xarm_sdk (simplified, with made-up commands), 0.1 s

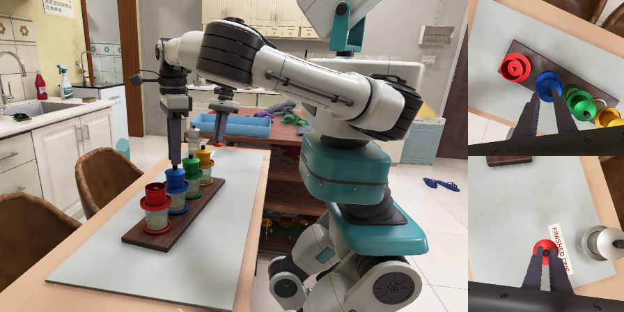R 429 -445 96, 13 23 -97, 87 -50 0, 12. L 487 76 183, 0 0 -100, 42 -91 0, 25. Base. Camera 300 789 439, 4 -95 -32, -100 -6 4
right.set_servo_cartesian([428.9, -445.4, 96.1, -180.0, -15.1, 60.0])
right.set_gripper_position(82)
left.set_servo_cartesian([487.0, 75.8, 182.7, 179.9, 0.2, 25.0])
left.set_gripper_position(169)
base.move(0.0, 0.0, 0.0)

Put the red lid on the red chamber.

right.set_servo_cartesian([430.5, -432.4, 140.1, -179.9, -15.0, 60.0])
right.set_gripper_position(58)
left.set_servo_cartesian([479.5, 100.8, 193.7, 179.8, 0.2, 25.1])
